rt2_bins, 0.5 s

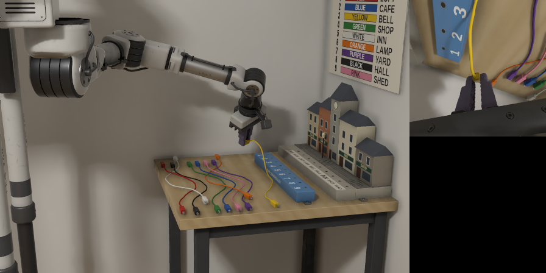R 748 397 85, 3 48 -87, -82 -48 -30, 11. Base. Camera 318 -1146 517, 19 95 -25, 98 -19 0

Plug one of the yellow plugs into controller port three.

0 140 96 142 59 77 199 254 128 128 128
